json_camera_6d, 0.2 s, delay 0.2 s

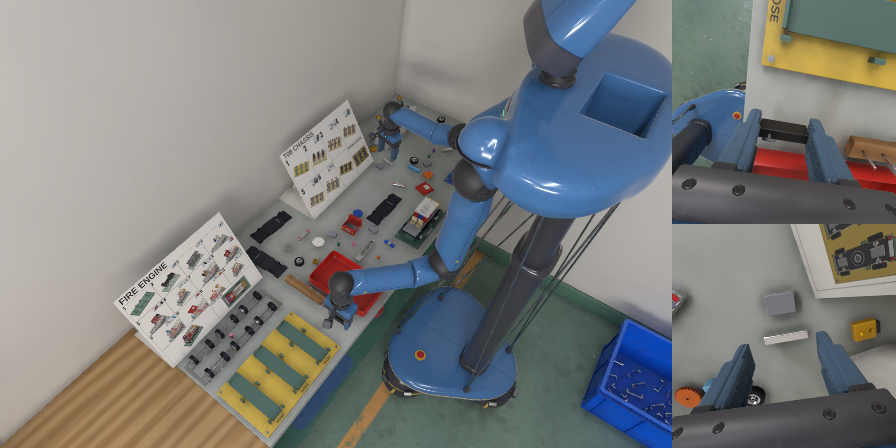R 223 -306 2010, 0 62 78, -64 -60 48, 65. L 15 311 1502, 0 62 78, -80 -47 37, 47. Base. Camera 1444, 0 -62 -78
{"right": {"position": [0.223, -0.306, 2.010], "rotation": [-0.766, 0.502, -0.400, -0.642, -0.599, 0.478], "gripper": 0.065}, "left": {"position": [0.015, 0.311, 1.502], "rotation": [-0.604, 0.622, -0.498, -0.797, -0.474, 0.375], "gripper": 0.047}, "base": [0.000, 0.000, 0.000]}

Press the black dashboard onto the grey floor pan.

{"right": {"position": [0.223, -0.306, 2.010], "rotation": [-0.766, 0.502, -0.400, -0.642, -0.599, 0.478], "gripper": 0.065}, "left": {"position": [0.057, 0.240, 1.508], "rotation": [-0.605, 0.625, -0.493, -0.796, -0.472, 0.378], "gripper": 0.037}, "base": [0.000, 0.000, 0.000]}
